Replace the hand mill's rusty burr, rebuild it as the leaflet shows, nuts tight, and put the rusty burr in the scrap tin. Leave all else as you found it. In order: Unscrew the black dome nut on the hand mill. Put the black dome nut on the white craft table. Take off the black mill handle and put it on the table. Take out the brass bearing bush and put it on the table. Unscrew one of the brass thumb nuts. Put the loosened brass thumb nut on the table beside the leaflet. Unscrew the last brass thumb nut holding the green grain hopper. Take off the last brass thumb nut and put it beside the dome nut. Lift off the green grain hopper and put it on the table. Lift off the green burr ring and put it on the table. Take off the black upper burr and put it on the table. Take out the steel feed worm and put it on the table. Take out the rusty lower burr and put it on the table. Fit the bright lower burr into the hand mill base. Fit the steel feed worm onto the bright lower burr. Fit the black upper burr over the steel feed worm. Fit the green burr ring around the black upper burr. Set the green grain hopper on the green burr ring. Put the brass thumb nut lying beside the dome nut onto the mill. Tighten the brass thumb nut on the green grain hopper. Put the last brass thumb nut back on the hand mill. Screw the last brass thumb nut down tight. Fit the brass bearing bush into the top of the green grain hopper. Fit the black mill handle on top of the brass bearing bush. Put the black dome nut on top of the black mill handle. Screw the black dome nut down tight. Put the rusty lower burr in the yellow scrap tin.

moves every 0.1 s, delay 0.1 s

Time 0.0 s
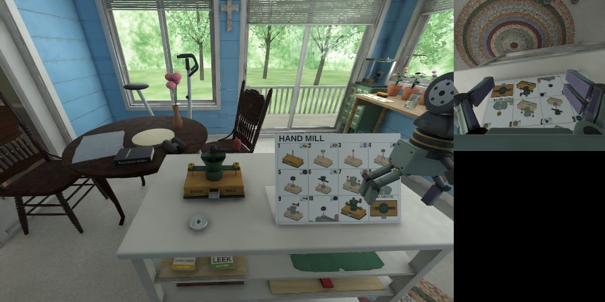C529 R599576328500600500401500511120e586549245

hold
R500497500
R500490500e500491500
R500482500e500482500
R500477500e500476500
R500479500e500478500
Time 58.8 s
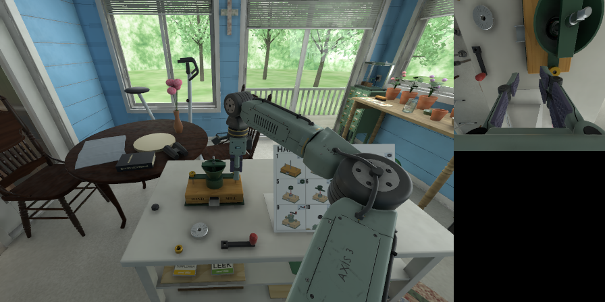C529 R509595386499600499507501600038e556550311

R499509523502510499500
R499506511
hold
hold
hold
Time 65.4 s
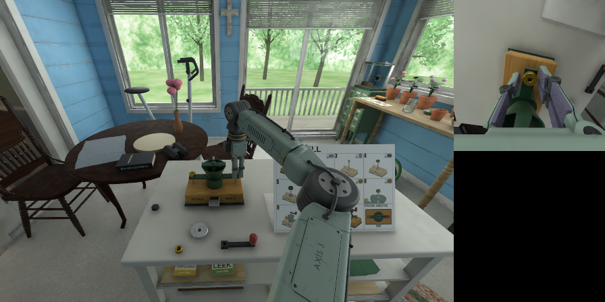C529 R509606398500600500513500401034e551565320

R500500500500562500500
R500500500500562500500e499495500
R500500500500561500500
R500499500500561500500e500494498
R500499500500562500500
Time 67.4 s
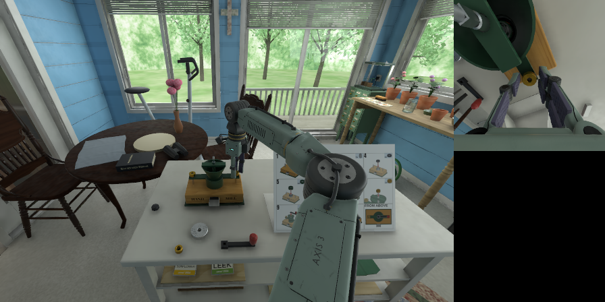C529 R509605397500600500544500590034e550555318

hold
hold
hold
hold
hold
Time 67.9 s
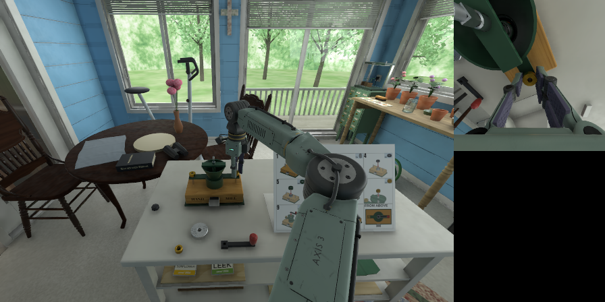C529 R509605397500600499543500590024e550555318

hold
hold
R500500500501496500500
R500500500501476500500e501501500
R500500501500454500500
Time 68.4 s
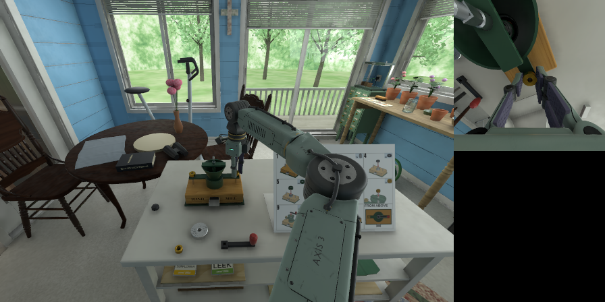C529 R509605397500600500539500592024e550556318

R500500501500441500500e501506501
R500500501500438500500
R500500501500438500500e501506501
R500500501500439501500
R500500501500437500500e500506502
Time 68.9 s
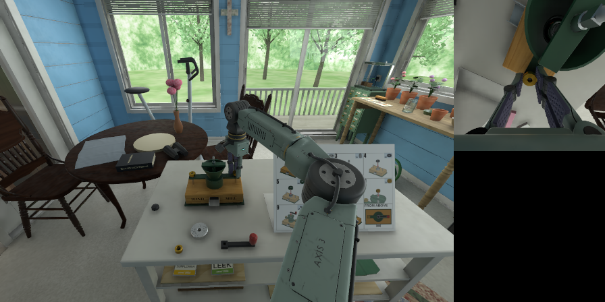C529 R509605397500600500441500581024e551558319

R500500502500438500500
R500500502500439500500e499504502
R499500502500437500500
R499500502501438501500e500504502
R499500502501438501500
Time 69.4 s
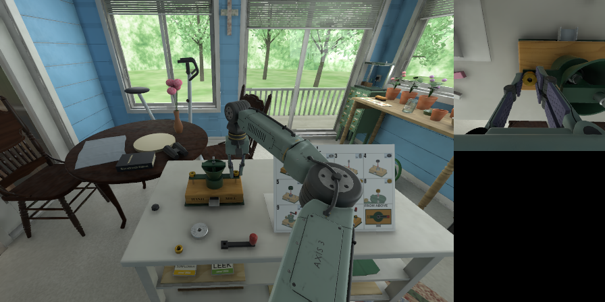C529 R509605397500600499401500484024e551562320

R499500502501439501500e500505502
R499500501500438500500
R498500501500438500500e499503501
R498500501500438500500
R498500501500437501500e499502501
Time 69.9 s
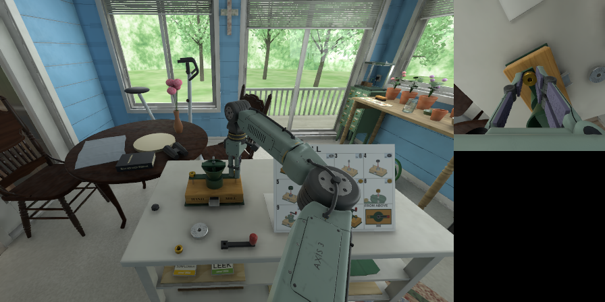C529 R509605397500600500467500405024e551564320

R498500501500437501500
R499500501500437501500e499503502
R499500500500439501500
R499500500500438500500e500502500
R499499500500438500500
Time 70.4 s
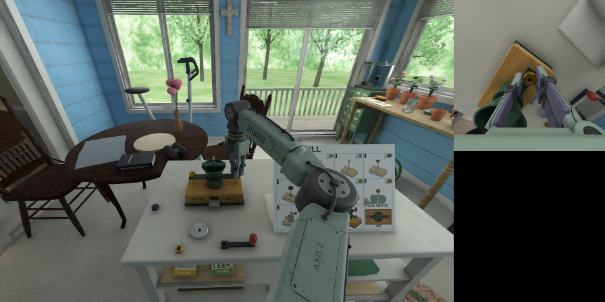C529 R509605398500600499569499428024e551566321

R499499500500437501500e501502499
R499499500500441501500
R499500500500463501500
R499500500500484501500
hold
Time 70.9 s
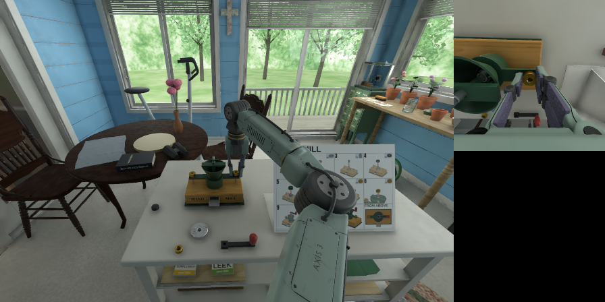C529 R509605397500600500600500507024e550567321

hold
R500500500500500500510
hold
hold
R500499500
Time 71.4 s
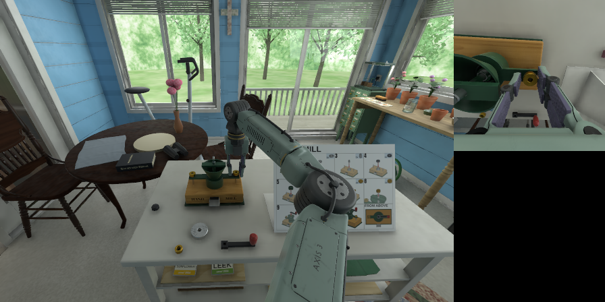C529 R508605397500600500600500508034e551567321

R500500500500505501500
R500500500500525500500e501491497
R500500500500546500500e501483495
R500499500500559500500
R500500501500561500500e500492497
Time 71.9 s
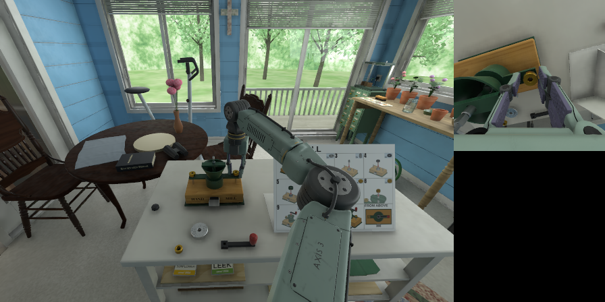C529 R508605397500600500594500466034e551564320

R501501501500562500500
R501500500500562500500e500494499
R500500500500561500500
R500500500500562500500e500493498
R500500500500561500500
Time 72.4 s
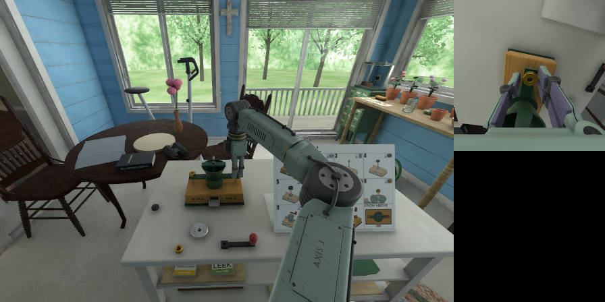C529 R509605398500600500512500401034e551561319

R501499500500561500500e500492497
R500500500500562500500
R500500500500562500500e499492498
R500500499500561500500
R501500499500562500500
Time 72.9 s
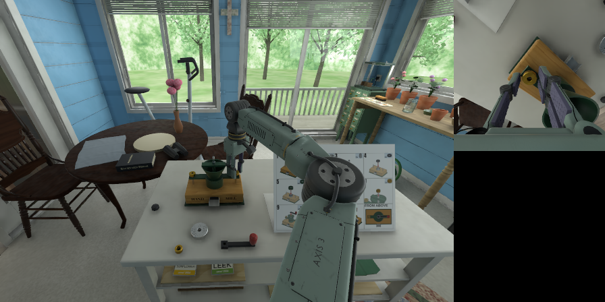C529 R509605398500600500418500443034e550558318

R500500499500562500500
R500500500500563500500
R500500500500563500500e498493499
R500500500500562500500
R500499500500562500500e498490497
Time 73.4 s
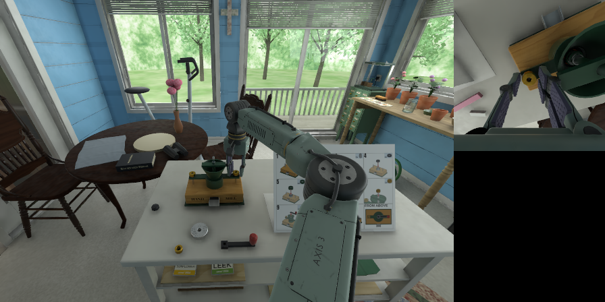C529 R509605397500600500411500546034e550556318

R500500500500562501500
R500500500500561501500e498489497
R500500500500561500500
R499499500500562500500
R499500500500557500500
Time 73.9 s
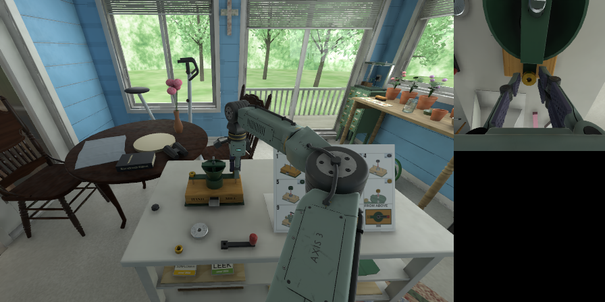C529 R509605397500600500501500600034e549551317

R500500500500537500500
R500500500500515500500
hold
hold
R500500500500500500466
hold
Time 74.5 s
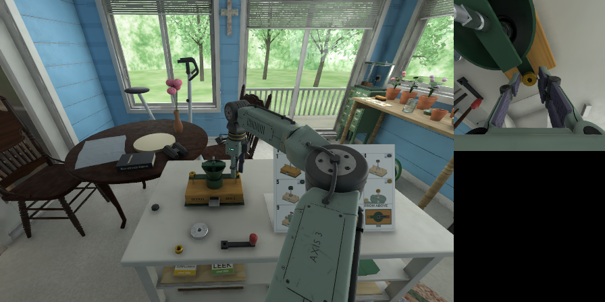C529 R509605397500600500543500590034e549550316

hold
hold
hold
hold
hold
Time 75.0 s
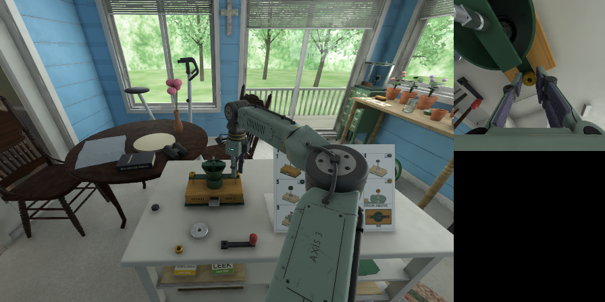C529 R509605397500600500543500590025e549550316

hold
R500500500500496500500
R500500500500476500500
R500500500500453500500e503507500
R500500500500441500500
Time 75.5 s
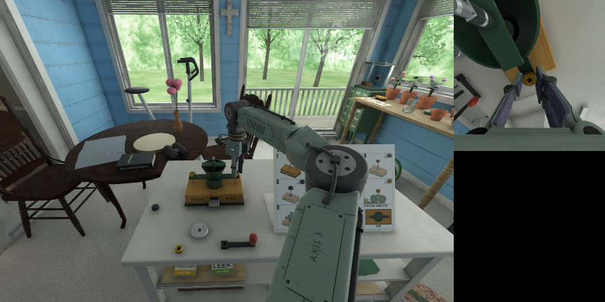C529 R509605397500600500531500595024e549551317

R500500500500439500500e503510502
R501500500500439500500
R501500500500438500500e502507502
R501500501500440500500
R500500501500439500500e500506502
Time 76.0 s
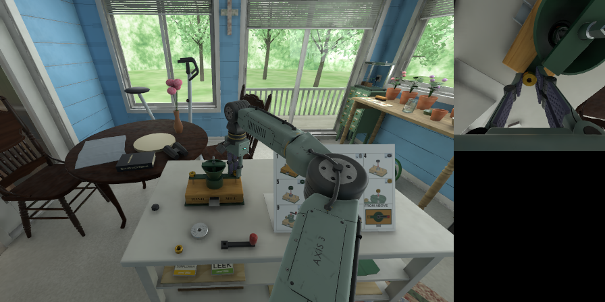C529 R509605397500600500432500573024e550555318

R500500501500437500500
R500500502500438500500e500506502
R500500502500438500500
R500500502500438500500e499505502
R499500502500438500500
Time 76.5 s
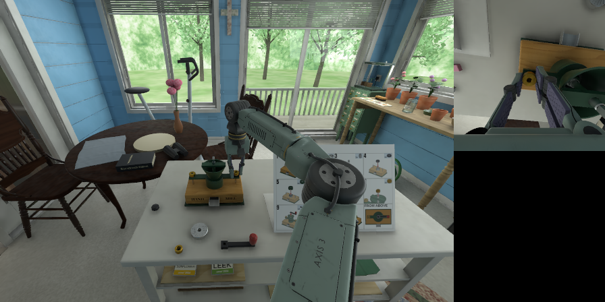C529 R509605397500600500403500474024e551559319

R499500502501438500500e500505502
R499500502501438501500
R499500502500438501500e499504502
R498500502500437500500
R498500502501437500500e499504502
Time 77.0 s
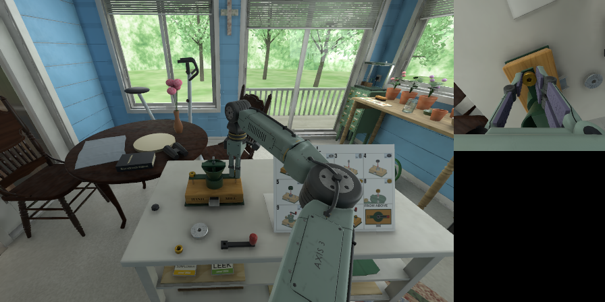C529 R509605397500600499478499402024e551562320

R498500501501438501500
R498500501500438501500e500502500
R498500501500438500500
R498501500500438501500
R498501500500437501500e500504501
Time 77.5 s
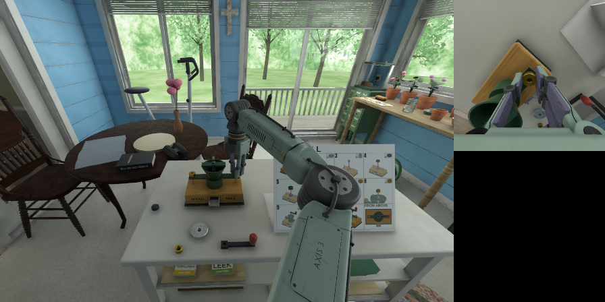C529 R509605397500600500576499435024e551564320

R498501500500442501500
R498501500500461500500
hold
hold
R499501500500500501500
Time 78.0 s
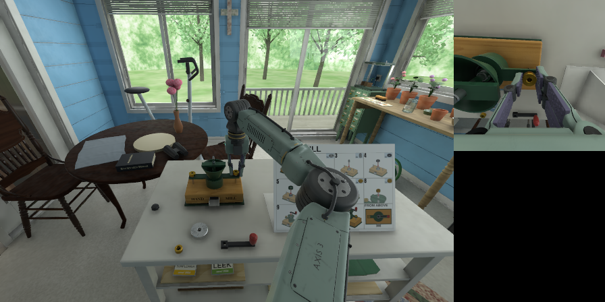C529 R509605397500600500600500508024e550565321

hold
hold
R498501500500500500510
hold
hold
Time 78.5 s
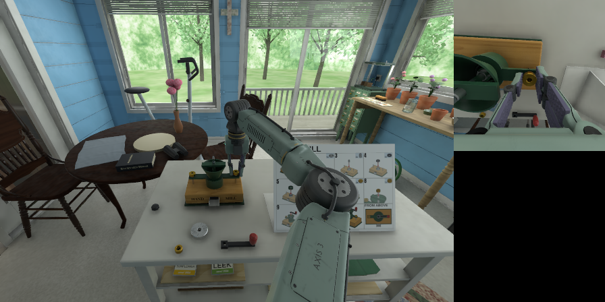C529 R509605398501600500600499508026e551565321

R500500500500501501500
R501499500500505501500
R501500500500525500500e500497500
R500500500500547500500
R500500500500558500500e500495499
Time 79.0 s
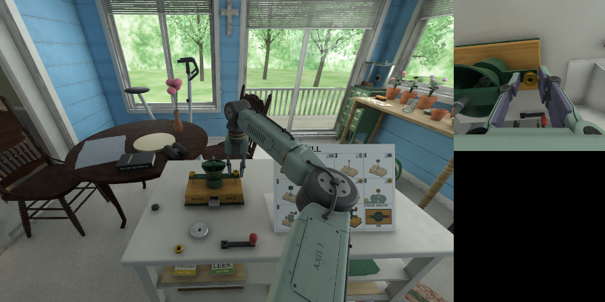C529 R508605397500600500599500486034e551566321

R500500500500562500500
R500500500500562500500e500494499
R500500500500562500500
R501500500500562500500e500494499
R501500500500561500500
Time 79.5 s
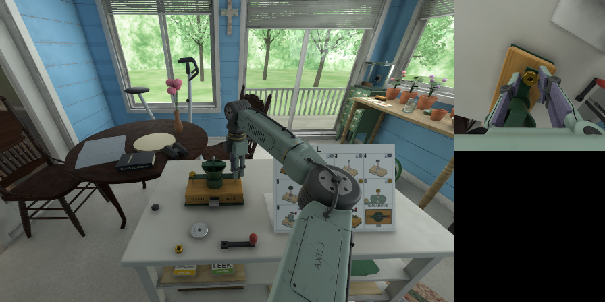C529 R509605397500600500534500406034e551563320

R500500500500561500500e499494500
R500500500500561500500
R500500500500562500500e499493499
R501500500500562500500
R500499500500561500500e499493498
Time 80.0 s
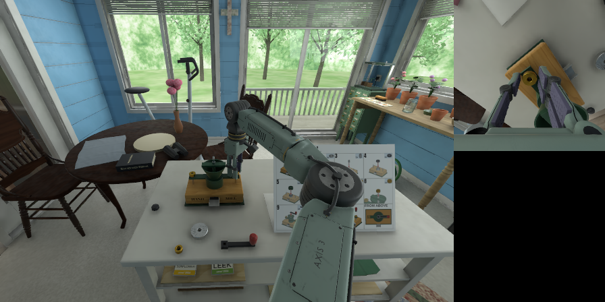C529 R509605397500600500433500426034e551561319

R500500500500563500500
R500500499500563500500e500493498
R500500499500561501500
R500499500500561500500e499491497
R500501500500562500500
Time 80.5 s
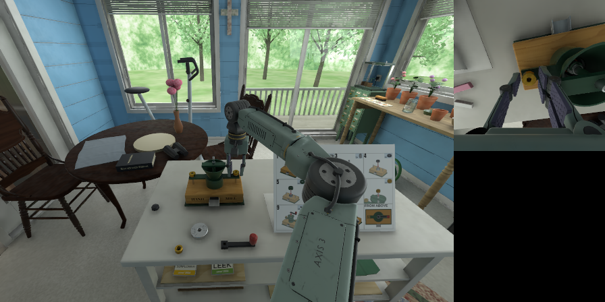C529 R509605397500600500403500526034e551558318

R500500500500562500500e498490498
R500500499500562500500
R500499500500561500500e498490497
R499500500500561500500
R499500500500562500500e497490497
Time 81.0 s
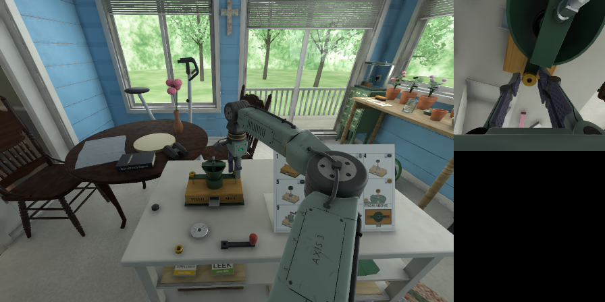C529 R509605397500600500479500598034e550554317

R499500500500558501500
R500500500500538500500
R500500500500514500500
R500500500
hold
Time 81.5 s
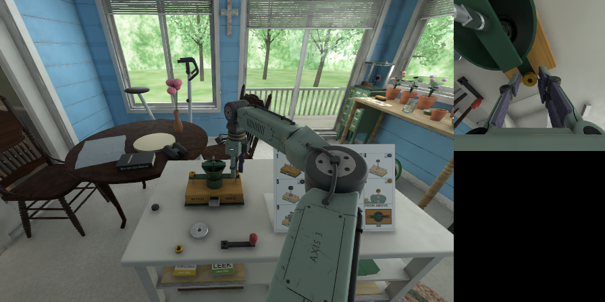C529 R508605397500600500543500590034e549551317

R500500500500500500466
hold
hold
hold
hold
hold
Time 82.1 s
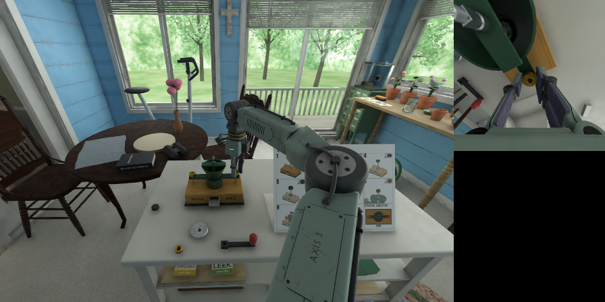C529 R508605397500600500543500590024e549551317

hold
hold
R500500500500496500500
R500500500500476500500e501501500
R500500500500454500500
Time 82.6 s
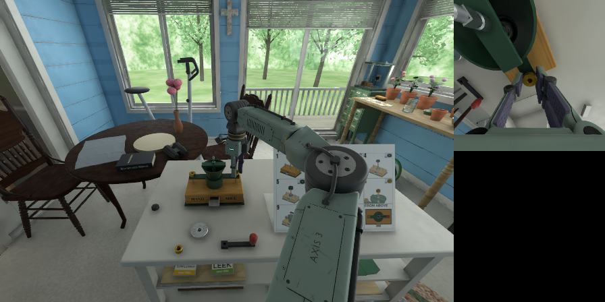C529 R508605397500600500542500591024e549551317

R501500500500441500500e503508501
R501499500500438500500
R501499501500438500500e502508502
R501499501500439501500
R500499501500438501500e501507502
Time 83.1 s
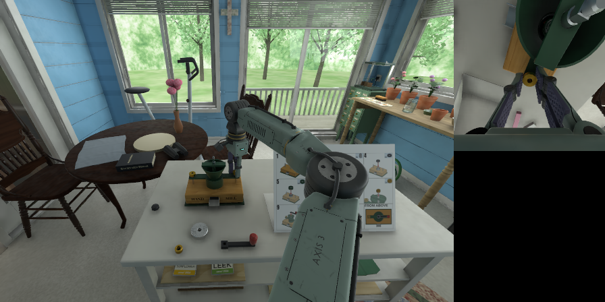C529 R509605397500600500450500586023e550555318

R500499502500438500500
R500499502501439500500e500506502
R500499502501438500500
R499499502501439500500e500505502
R499499502501438501500
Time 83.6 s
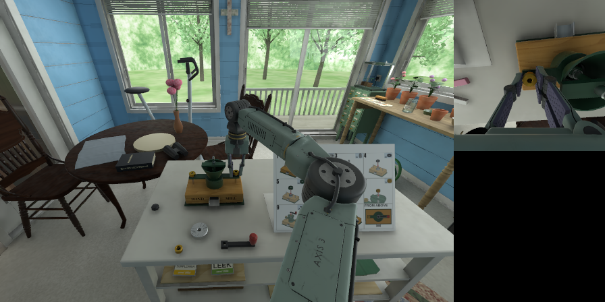C529 R509605397500600499400500506023e551559319

R499499502501438501500e500504502
R498499502500437501500
R498499502500439500500e499504501
R498499501500437501500
R498499501500437501500e500504501
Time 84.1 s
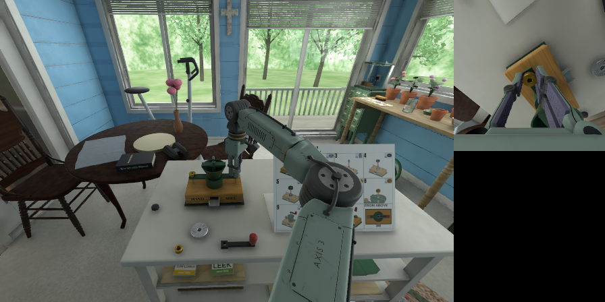C529 R509605397501600499457500410023e551561320

R498499501500439501500
R497499500500439501500e499504502
R497499500500437501500
R498498500500438500500e499502501
R498498500500439500500
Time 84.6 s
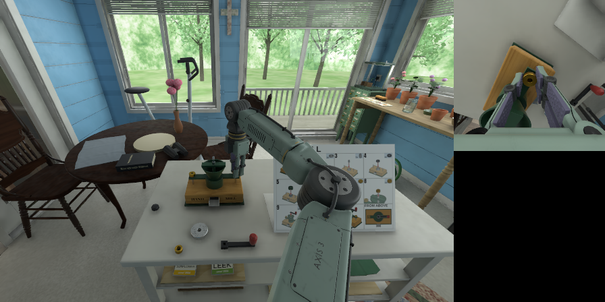C529 R509605397500600500562500421023e551564320

R498498499500439501500e500501500
R498498499500442501500
R499498499500463500500
R499498499500484500500
hold
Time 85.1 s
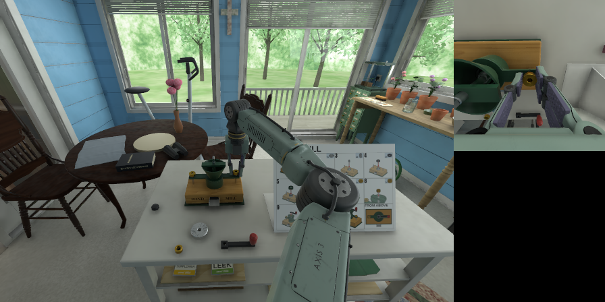C529 R509605397500600500600500505023e551565320

hold
R499498500500500500510
hold
hold
hold
